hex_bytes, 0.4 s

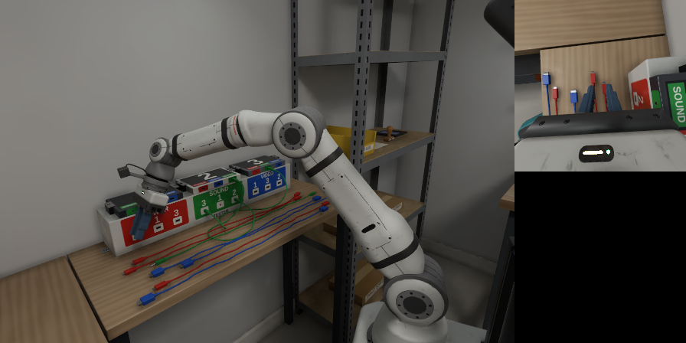R -334 389 710, -38 87 -33, -65 0 76, 21. Camera 481, -1 31 95, 100 5 0

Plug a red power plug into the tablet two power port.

7008009C981D7EE7CFCF9
